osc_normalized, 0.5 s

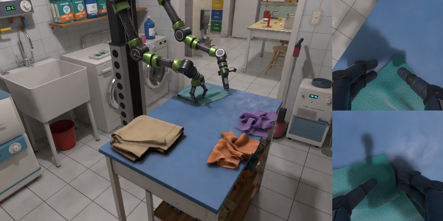R 621 -124 901, 13 -1 -99, -56 -83 -6, 34, tips 0 -26 146, 12 25 147, -12 25 146. L 712 117 898, 25 0 -97, 47 -87 12, 34, tips 0 26 146, 12 -25 147, -12 -25 147. Base. Camera 1268 -1390 1638, -51 70 -51, 82 57 -3

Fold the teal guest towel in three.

[0.001, 0.008, 0.169, 0.002, 0.048, -0.109, 0.25, 0.000, -0.027, 0.000, 0.000, 0.028, 0.000, 0.000, 0.038, 0.000, -0.069, -0.007, 0.170, -0.020, 0.067, 0.139, 0.27, 0.000, 0.036, 0.000, 0.000, -0.032, 0.000, 0.000, -0.025, 0.001, 0.000, 0.000, 0.000]
